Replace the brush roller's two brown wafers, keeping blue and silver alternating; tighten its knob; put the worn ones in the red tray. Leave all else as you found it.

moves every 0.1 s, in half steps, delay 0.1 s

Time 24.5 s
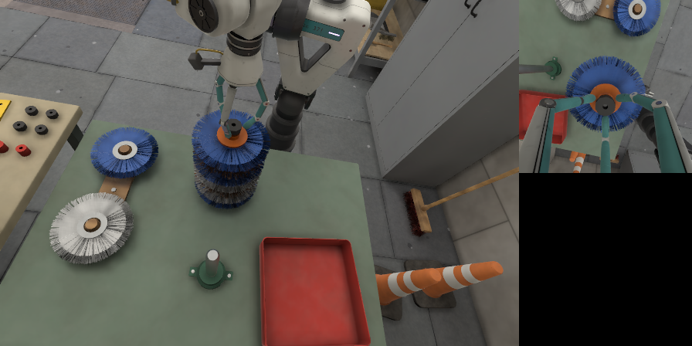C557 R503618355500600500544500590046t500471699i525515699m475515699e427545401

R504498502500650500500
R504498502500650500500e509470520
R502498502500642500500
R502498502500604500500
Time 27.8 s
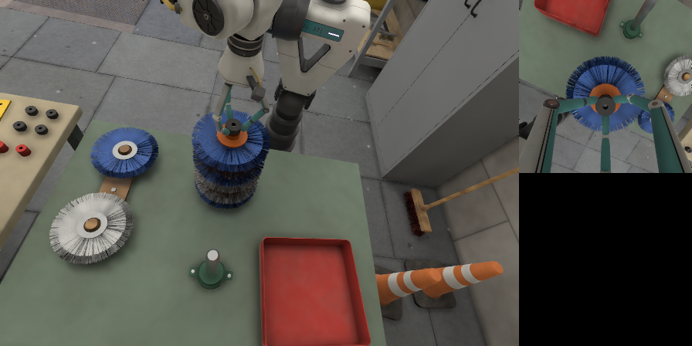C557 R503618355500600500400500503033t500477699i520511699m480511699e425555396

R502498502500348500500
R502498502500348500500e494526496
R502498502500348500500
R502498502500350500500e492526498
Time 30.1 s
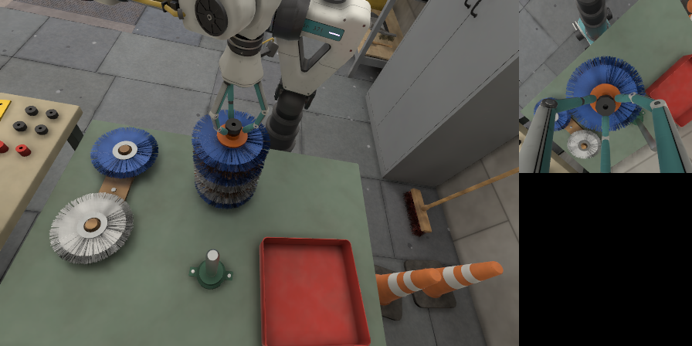C557 R503618355500600500517500401043t500472699i525514700m476514699e425564391

R502498500500650500500t500499500
R502496500500650500500e497474522
R504496502500652500500m499500500
R504498502498652500500
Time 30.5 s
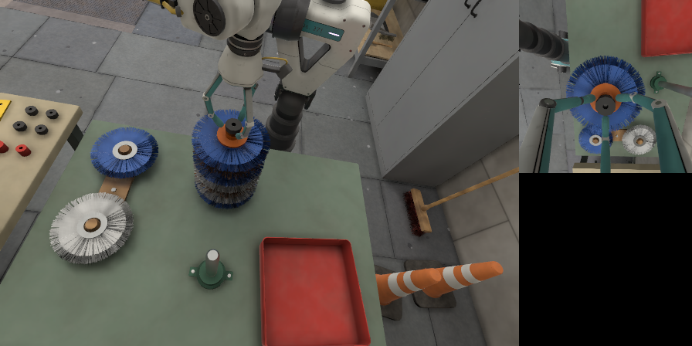C557 R503618355500600500437500422045t500471699i526515700m475514699e425560393

R504498502498650500500e497480520
R502498502500650500500
R502498502500650500500t500499500
R502498502500650500500e499478520
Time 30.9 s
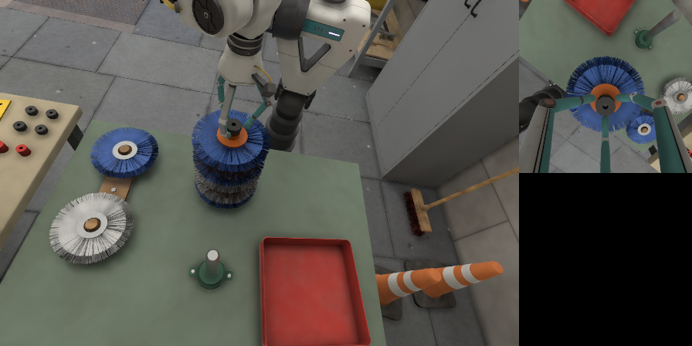C557 R503618355500600500400500497046t500471699i526515700m475514699e425556396

R504498500500650500500
R504496502500652500500
R504498502500652500500e501476520
R502498502500652500500
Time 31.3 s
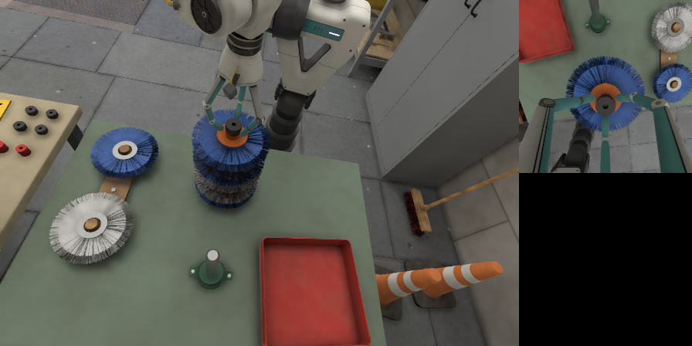C557 R503618355500600500433500574046t500470699i526515700m475514699e426552398

R502498502500650502500
R504498502500650500500e503476520
R504498500500650500500
R502498500500650500500
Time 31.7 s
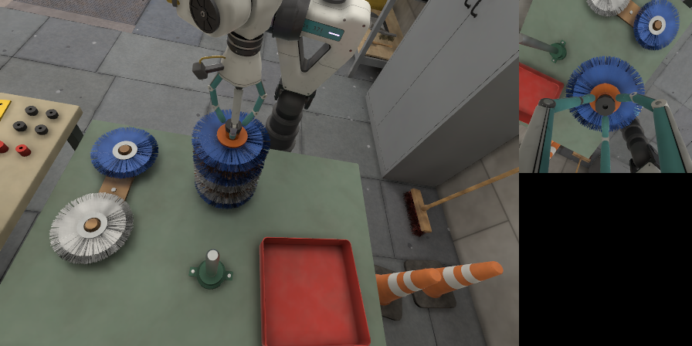C557 R503618355500600500513500599046t500470699i526515700m475514699e427547400

R502496502500650500500e505472522
R502498502500650500500
R504498502500652500500
R504498502500652500500e509470520
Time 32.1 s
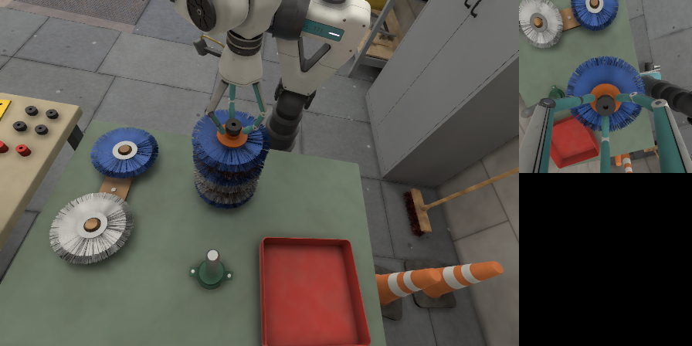C557 R503618355500600500583500555046t500470699i526515700m475514699e428542403

R502498500500644500500
R502498500500602500500
R502498502500556500500
hold
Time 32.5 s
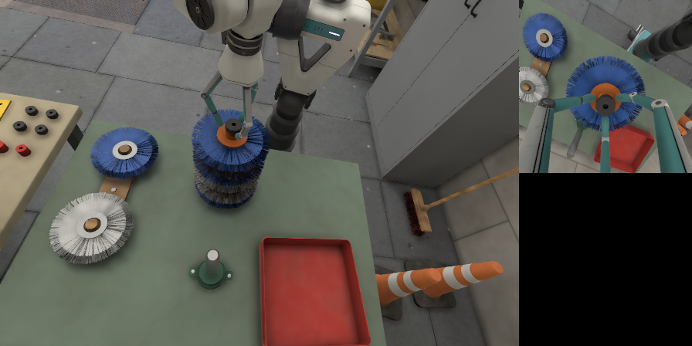C557 R503618355500600500599500486046t500470699i526515700m475514699e430537405

hold
hold
hold
R504496502t500504500i496497500m504498500
hold
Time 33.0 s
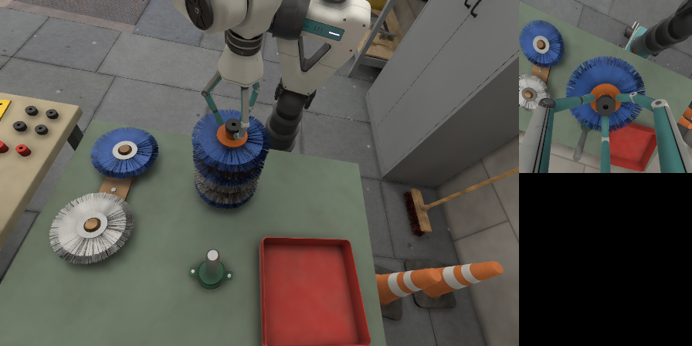C557 R503618355500600500598500480046t500470699i526515700m475514699e430536405

Rt500504500i496497500m504498500
Rt500504500i495498500m504498500
R502500502t500504500i495498500m504498500
R502500502500492502500t500504501i499500500m501500500
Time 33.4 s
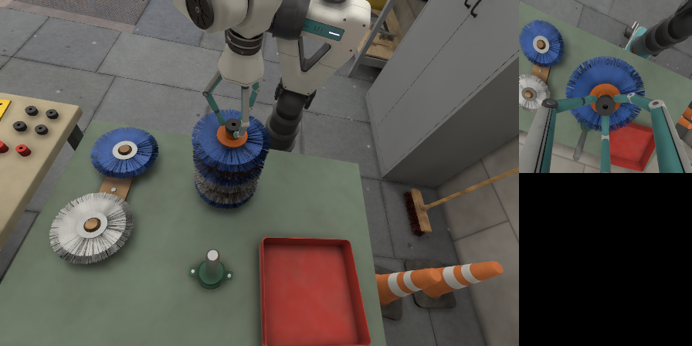C557 R503618355500600500598500481037t500475699i522512700m479512700e430536405

R502500500500452502500t500502500i495497499m504498499
R502498500500406500500t500507498i488493496m511494496e488526493
R502498500500372500500t500512496i482489494m518490494
R502498500500356500500t500513495i482489493m519490493
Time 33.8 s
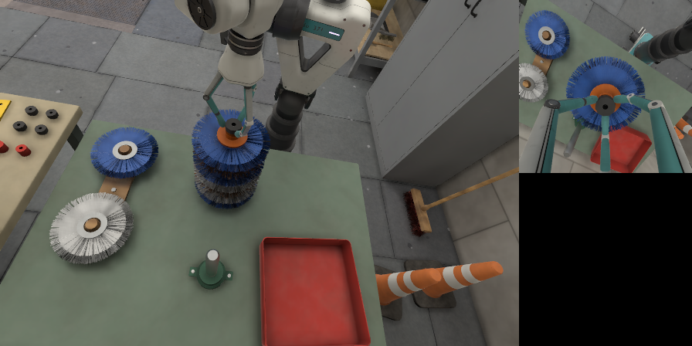C557 R503618355500600500600500503034t500477700i520512700m479511699e430538404

R504498500500352500500e485536487
R504498500500350500500t500512496
R504496500500350500500m518491494
R504496502500350500500e488530491
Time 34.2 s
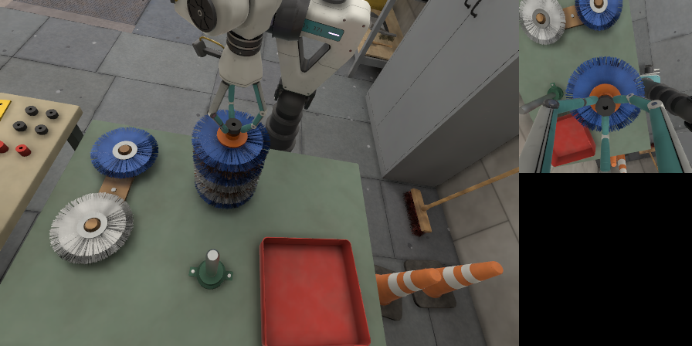C557 R503618355500600500566500575032t500477698i520511699m480511699e428543402

R504496502500350500500
R504496502498348500500
R504496502498348500500e488532493
R504496502498348500500
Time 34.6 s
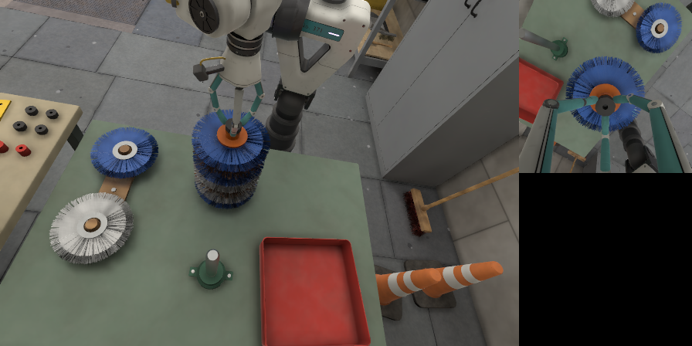C557 R503618355500600500486500599032t500477698i520511699m480511699e427548399

R504496502500350502500
R504496502500350502500e490530492
R504496502500350500500
R504496504500348500500e490528497
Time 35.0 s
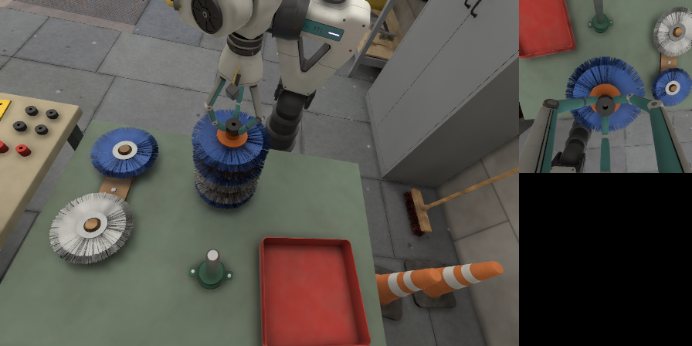C557 R503618355500600500416500554032t500477698i520511699m480511699e426552397

R504498504500348500500
R504496502500348500500e494524496
R502496502500350500500
R502496502500350500500
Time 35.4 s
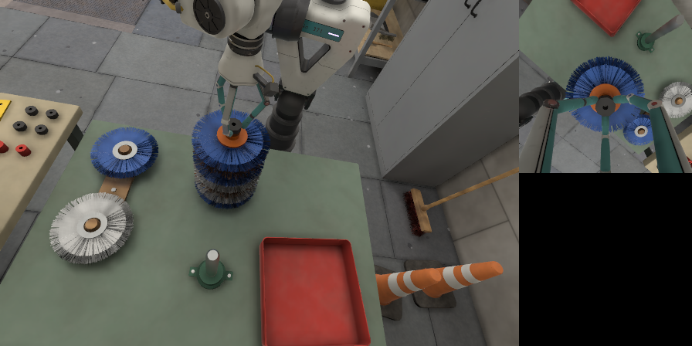C557 R503618355500600500404500471032t500478698i520511699m480511699e425556395

R502498502500350500500e494530494
R502498502500348502500
R502496502500348502500e496524494
R502496502500348500500
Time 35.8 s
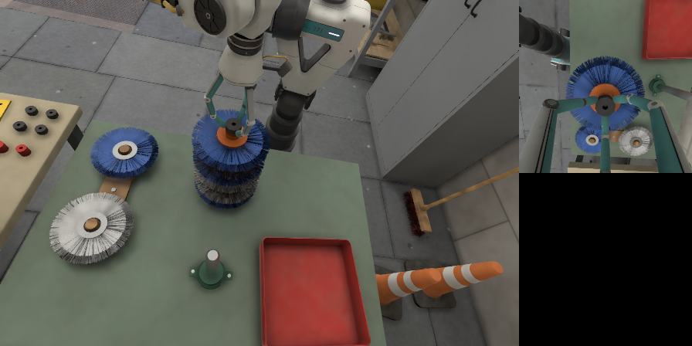C557 R503618355500600500460500408032t500477698i520511699m480511699e425561393

R502496502502350500500e496526494
R502496502500358500500
R502496502500398502500
R502498502500442502500
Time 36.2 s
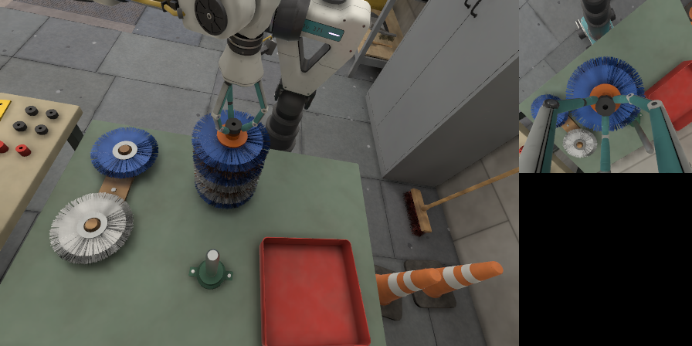C557 R503618355500600500543500409032t500477698i520511699m480511699e425564391

hold
hold
hold
hold
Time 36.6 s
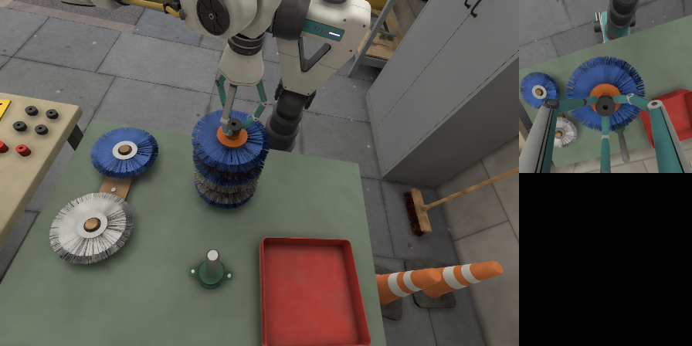C557 R503618355500600500564500423032t500478698i520511699m480511699e425566390

Rt500506499i491495498m509495498
Rt500499500i500500501m500500501
Ri501500500m499500500
R502498500500508500500t500498500i501501500m499501500
R502498500500546500500t500498500i501501499m498501499e496496510
R502498502500590500500t500497500i502501500
R504498502500622500500i502502500m497501500e495480518
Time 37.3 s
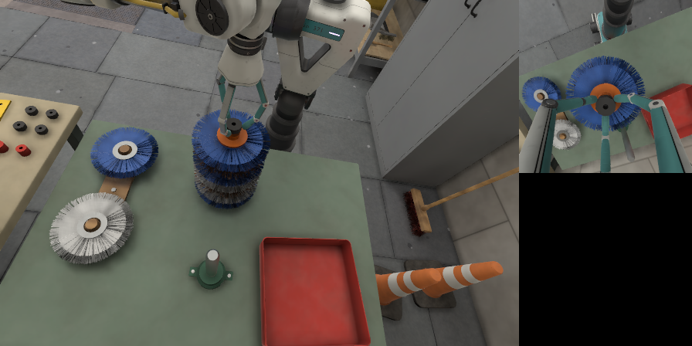C557 R503618355500600500553500415039t500474699i523513700m478513699e425566390

R504498502500636500500i503502500m498501500
R504498502498642500500t500499500m498501500
R502496502498644500500t500498500m498501500e495482520
R502498502500644500500t500498501
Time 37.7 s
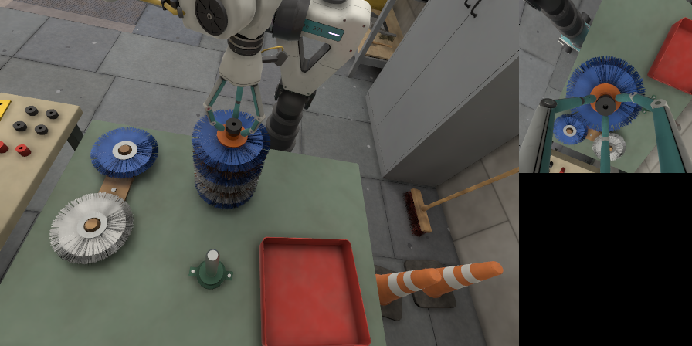C557 R503618355500600500479500402044t500472699i526515700m475514699e425562392

R504496502500644500500e495478520
R504498500500644500500
R504498500498644500500e497478520
R504498502498644500500
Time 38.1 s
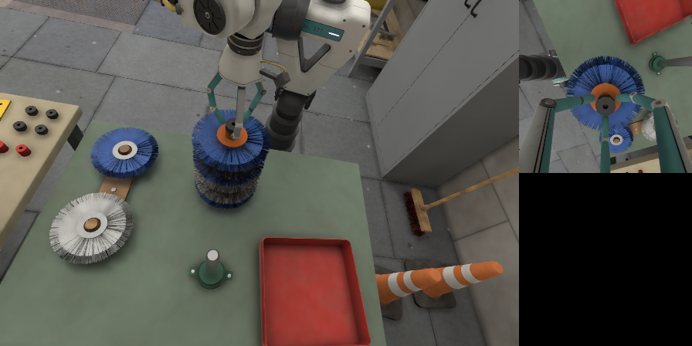C557 R503618355500600500414500449046t500470700i526515700m474514699e425558394

R502498502498644500500e497478522
R502498502500644500500
R502498502500644500500e499478520
R504498502500644500500
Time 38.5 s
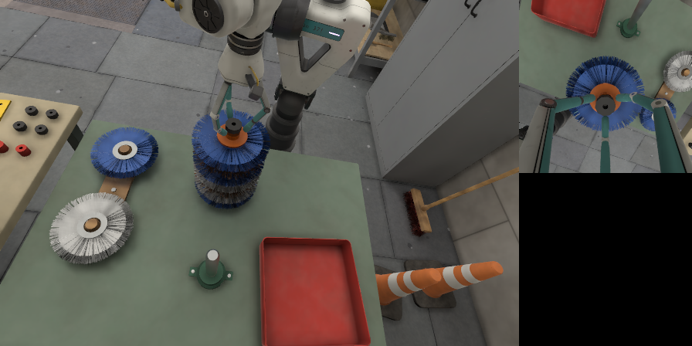C557 R503618355500600500404500528046t500470700i526515700m474514699e425554396

R504498502500644500500e501476520
R504496502500644500500
R502496502500644500500
R502498500500644500500e501478520
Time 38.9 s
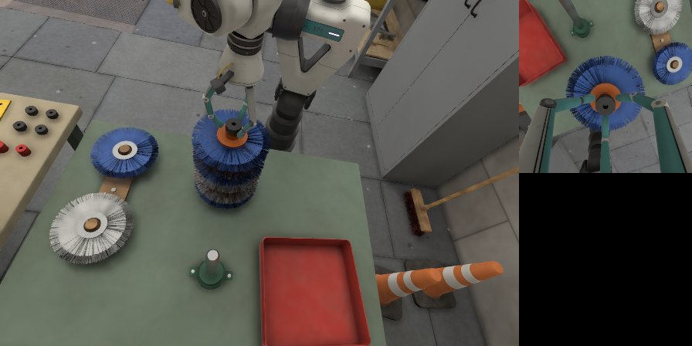C557 R503618356500600500455500590046t500470700i526515700m474514699e426550398

R502498500498644500500
R504498500498644500500
R504498502500644500500e505476518
R502498502500644500500
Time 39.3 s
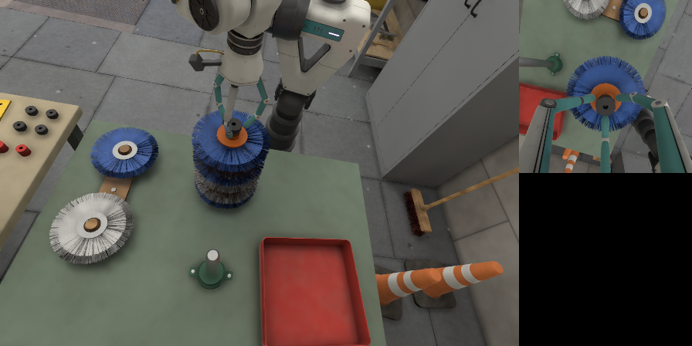C557 R503618355500600499535500594046t500470700i526515700m474514699e427545401

R502498502500636500500
R502498502500598500500
hold
hold
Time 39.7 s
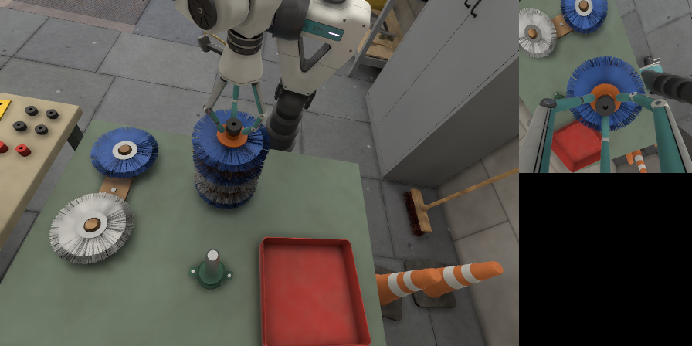C557 R503618355500600500587500549046t500470700i526515700m474514699e428541403

hold
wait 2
R504496502t500505500i495497500m504498501
hold
Rt500505500i495497500m504498500
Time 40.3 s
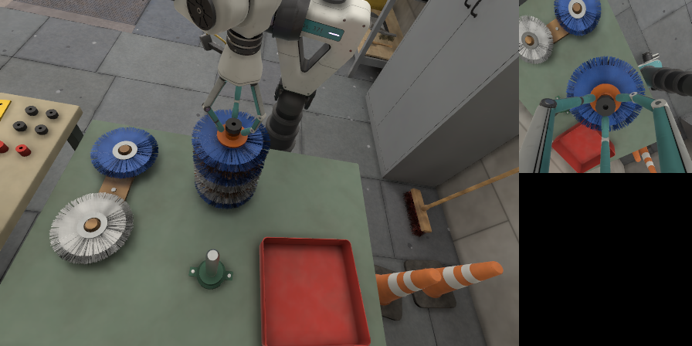C557 R503618355500600500589500545045t500472700i525514700m475514699e428541403

Rt500505500i495497500m505497500
R502500500t500505500i495497500m505497500
R502500500500492500500t500503499i497498499m503498499
R504500502500452502500t500507497i490494496m510495496e494510500
R504496502500406502500t500512496i484490494m516491494
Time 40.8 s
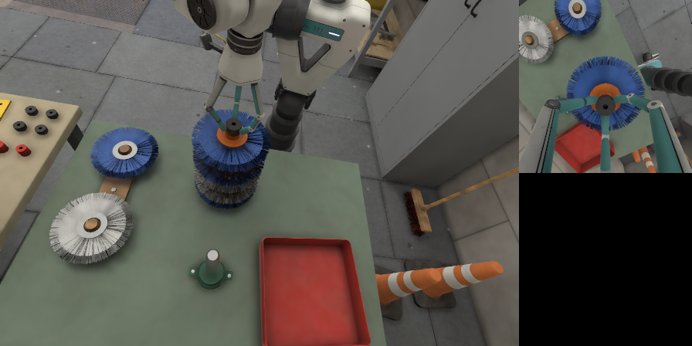C557 R503617355500600500589500546035t500477700i520512700m479512700e428541403

R504494502500370500500t500514495i482488493m518490493e488526493
R502492500500354500500t500514496m518491494
R502492500500350500500
R504492502500348500500e488530491
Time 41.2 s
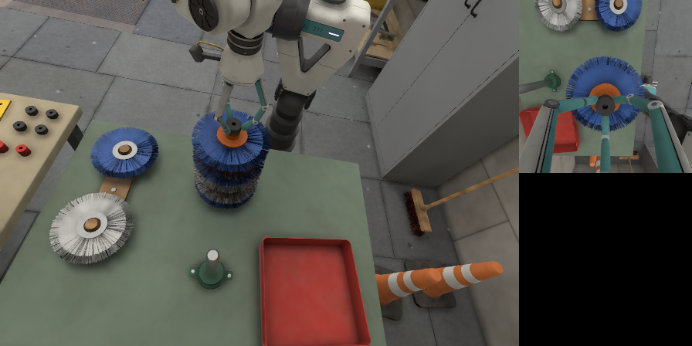C557 R503617355500600500545500589032t500478699i519512699m480511699e427544401

R504492502500348500500i484488494e490530492
R504492502500346500500e490528494
R504492502500346500500e490530492
R504492502500346500500e490530492
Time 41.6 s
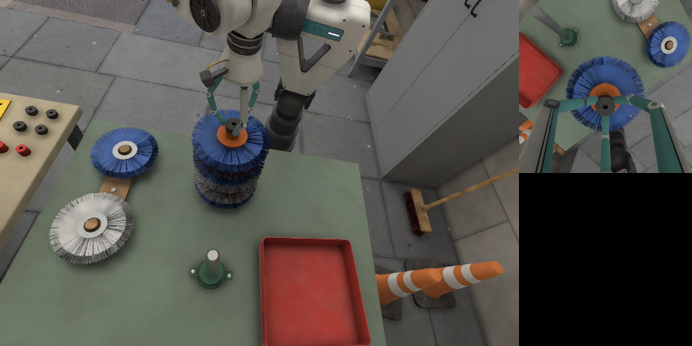C557 R503617355500600500461500592032t500477699i519512699m480512699e426549399

R504492502500346500500e488530493
R504492502500346500500e490532492
R504492502500348500500e488532493
R504492502500348500500e490530494
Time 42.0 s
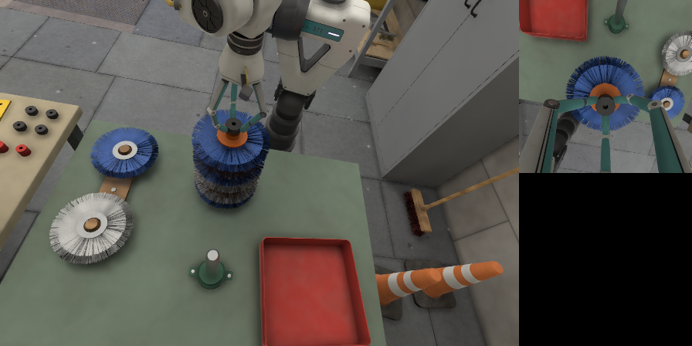C557 R503617355500600500404500529032t500478699i519512699m480512699e426553396

R504492502500348500500e492528494
R504494504500346500500e490530496
R502496502500346500500
R502500502500354500500i483488493m516489494
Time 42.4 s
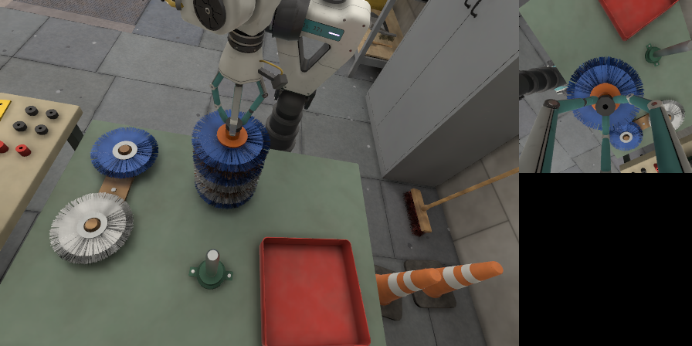C557 R503616355500600500416500446032t500478699i520511699m480512699e425557394

R502498502500396500500e494524498
R502498502500442500500
hold
hold
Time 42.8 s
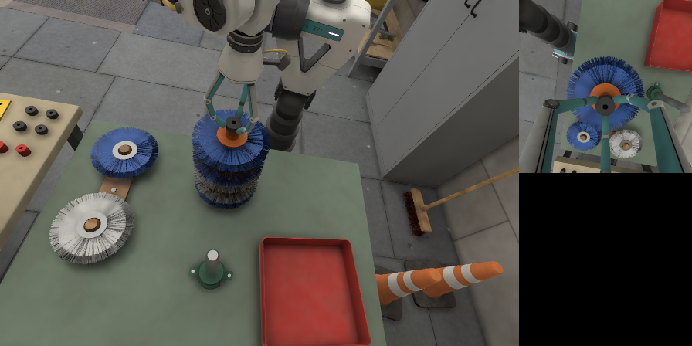C557 R503617355500600500467500406032t500478699i519511699m480512699e425561393

hold
R504498502
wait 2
R504494502
R502488502
R502478502
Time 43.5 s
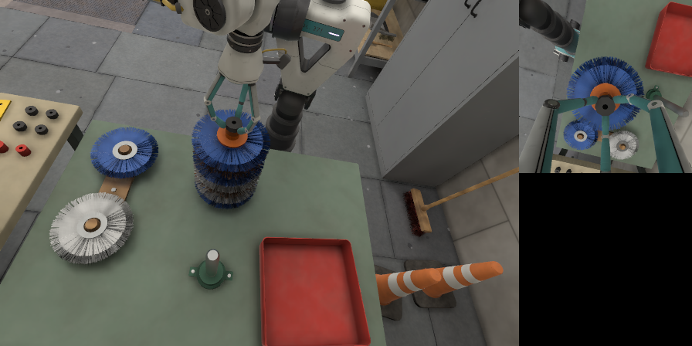C557 R503617355500600500470500405032t500478699i519511699m480512699e425561393

R502468502
R500458498
R494452492500500502500
R483462481e497488512
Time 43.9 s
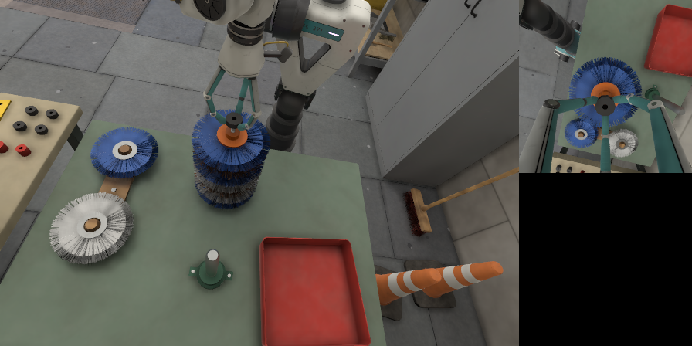C557 R503612355500600500470500405032t500477699i519511699m480512699e425560393

R472480469
R456504454500504500500
R443524439500510500500i484488494m516489494
R426540422500524500500
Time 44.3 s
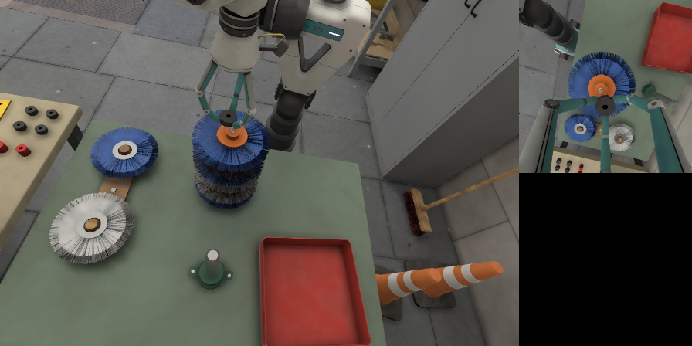C557 R498608351500600500469500405032t500477699i519511699m480512699e425559394

R412548411500538502500
R410554409498548502500e485532513
R416558414498554502500e490524509
R428566426498562502500
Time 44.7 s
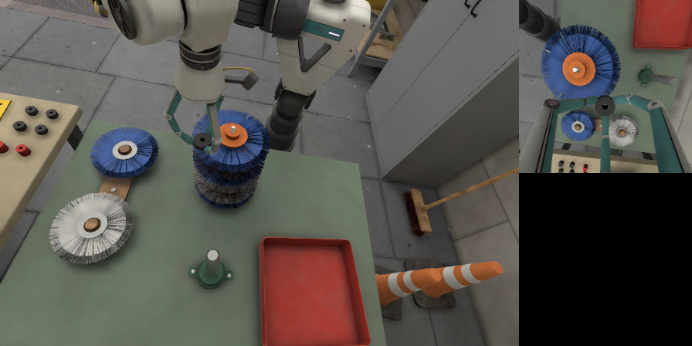C557 R485616337500600501453501412032t500477699i519511699m480511699e422564395

R439576437498572502500
R449588447498578502500
R454594454498582502500
R464598462498582500500
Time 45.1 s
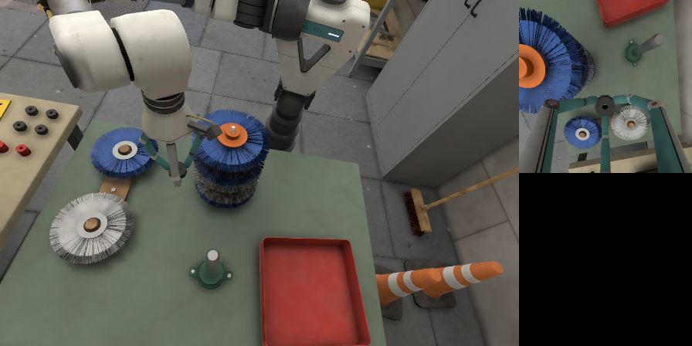C557 R474628325500600501423500437032t500477699i519511699m480511699e421569395

R473600473498578500500
R485594485498568500500
R494586494498560502500e496526502
R500580500498554502500i484487494m515488495
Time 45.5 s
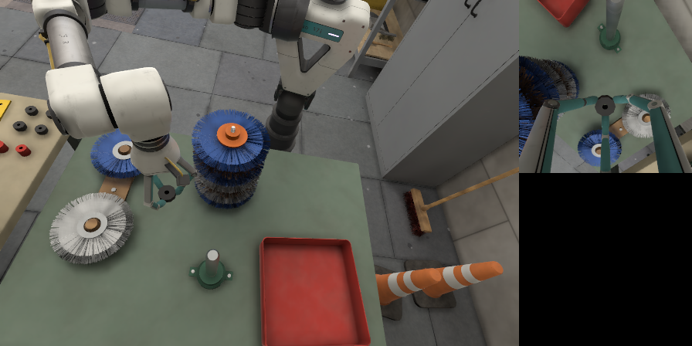C557 R468645319500600500403500477032t500477699i519511699m480511699e421575394

R504578502498550500500
R504578502500550500500
R502578502500550500500
R502576500500550500500
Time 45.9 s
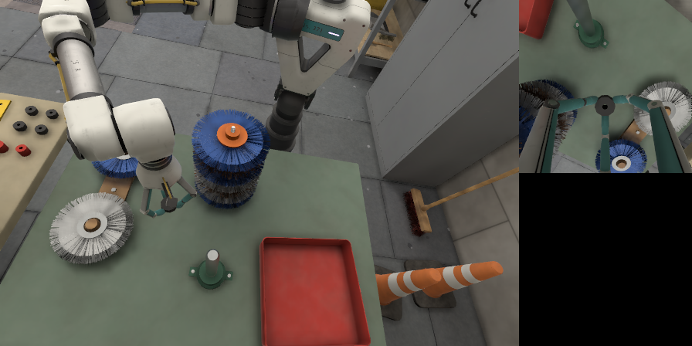C557 R468659319500600500400500507032t500477699i519511699m480511699e420579394

R502576502498550500500
R502576502498550500500
R502576502498548500500
R502578502500548500500
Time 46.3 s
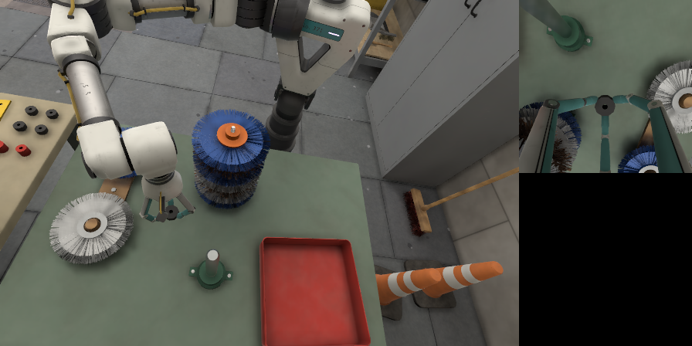C557 R468672319500600500406500535032t500477699i519511699m480511699e421584393

R504576502500548500500e507528488
R502568502500544500500
R502556502500536502500
R502534502498524500500
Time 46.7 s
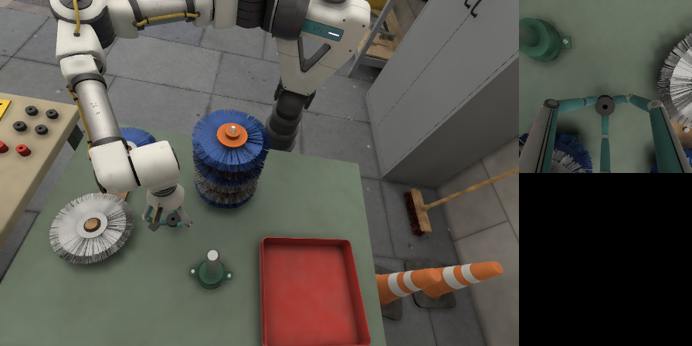C557 R468685319500600500420500559032t500477699i519511699m480511699e422589391

hold
hold
hold
hold
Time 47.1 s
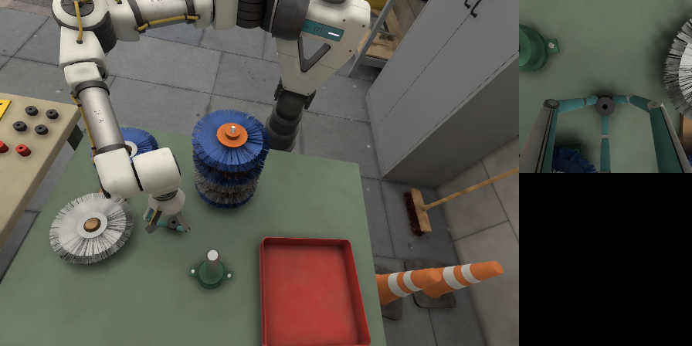C557 R468690319500600500426500568032t500477699i519511699m480511699e422591391

R502498500t500507498i492493497m508494497
Rt500501500i500500501m500500501
R502500500t500499500i501501500m499501500
R504496500t500499500i501501500m499501500
R504468502t500498500i502501499m498501499
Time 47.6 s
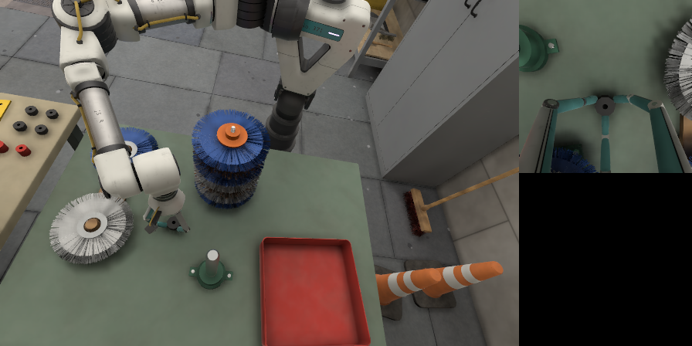C557 R468690319500600500426500567036t500475699i521512700m478512700e422591391

R502434502t500497500m498501500
R502402502t500492500i508504500m493504500
R502388502500502500500m493504500
R502380500t500495500i506504500e496454510
